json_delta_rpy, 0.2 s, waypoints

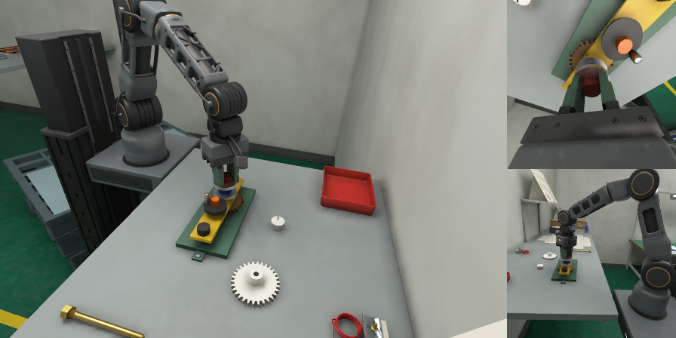R 430 -213 104, 0 0 -100, -67 -74 0, 27. Base. Camera 621 -750 482, -19 83 -53, 97 25 5

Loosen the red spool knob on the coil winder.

{"arm": {"position": {"x": -1.3, "y": 1.3, "z": 1.9}, "rotation": {"roll": 0.0, "pitch": 0.7, "yaw": -0.7}, "grip": 0.44}}
